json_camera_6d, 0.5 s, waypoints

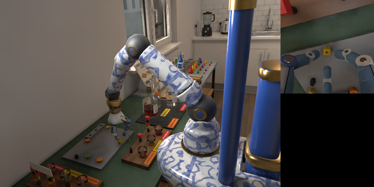R -116 229 1127, 9 91 39, -94 21 -26, 35, tips 0 -26 147, 22 13 147, -22 13 147. Base. Camera 707, -9 -92 -39
{"arm": {"position": [-0.116, 0.229, 1.127], "rotation": [0.317, 0.348, -0.882, -0.944, 0.208, -0.257], "gripper": 0.035, "thumb": [0.000, -0.026, 0.147], "index": [0.022, 0.013, 0.147], "middle": [-0.022, 0.013, 0.147]}, "base": [0.000, 0.000, 0.000]}

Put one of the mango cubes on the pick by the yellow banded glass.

{"arm": {"position": [-0.111, 0.264, 1.142], "rotation": [0.273, 0.356, -0.894, -0.957, 0.194, -0.215], "gripper": 0.035, "thumb": [0.000, -0.025, 0.146], "index": [0.023, 0.013, 0.147], "middle": [-0.022, 0.012, 0.147]}, "base": [0.000, 0.000, 0.000]}
